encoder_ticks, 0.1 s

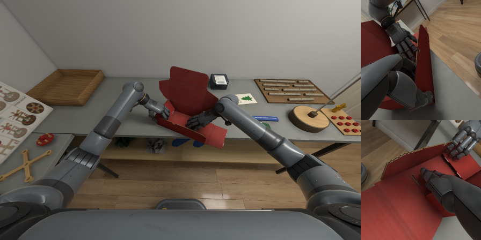R joints 28 43 -36 102 71 -73 -42, 526 -141 784, 0 -12 -99, 12 99 -12, 28, tips 59 103 74, 33 143 96, 6 153 101, -22 144 97. L joints 33 28 -20 88 75 -91 -61, 558 122 828, -2 -4 -100, 10 99 -4, 31, tips 25 -28 123, 26 -75 124, 6 -77 125, -16 -85 121. Torso joints 622. Base. Head 0 52. Camera 120 1 1371, 63 0 -78, 0 -100 0
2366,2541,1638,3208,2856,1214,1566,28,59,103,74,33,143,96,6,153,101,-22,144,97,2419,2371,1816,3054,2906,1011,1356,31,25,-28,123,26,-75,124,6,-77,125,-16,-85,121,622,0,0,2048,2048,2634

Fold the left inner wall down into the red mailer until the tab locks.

2399,2524,1590,3160,2845,1168,1561,14,58,103,74,33,142,97,6,123,124,-22,144,97,2429,2367,1824,3025,2924,1010,1325,15,17,-37,121,26,-69,124,6,-74,124,-16,-83,121,621,0,0,2048,2047,2633
